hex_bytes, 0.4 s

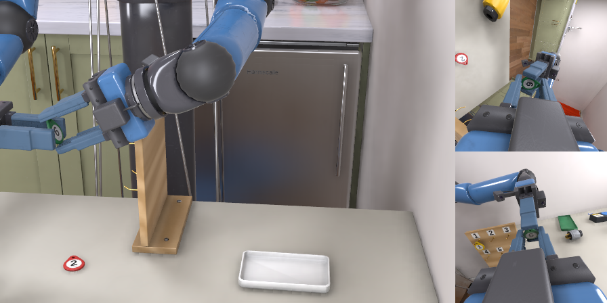R -240 370 861, 99 2 -14, -14 0 -99, 30. L -228 363 858, -90 41 13, -40 -91 7, 39. Camera 590, 0 42 91, 100 0 0

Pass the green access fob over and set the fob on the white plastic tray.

8008008008008008006A7800800800800800800AFF
